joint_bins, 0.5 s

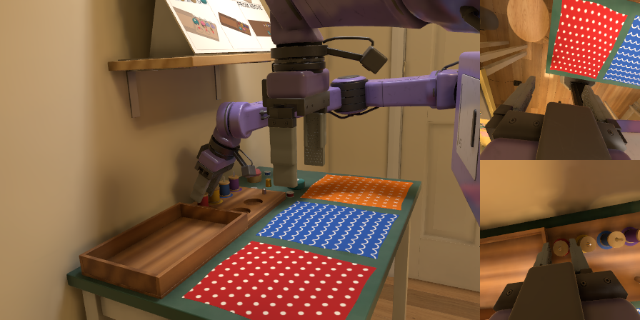R joints 87 20 88 75 -94 -88 94, 673 -82 61, 49 -8 -87, -16 -99 0, 38. L joints 157 66 49 128 -20 -115 82, 360 250 231, 0 0 -100, -17 -99 0, 94. Torso joints 647. Base. Camera 252 758 373, 34 -91 -24, -94 -34 -5

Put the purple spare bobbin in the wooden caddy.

135 156 128 176 136 112 150 94 128 127 128 128 128 128 128 255 128 128 128 128
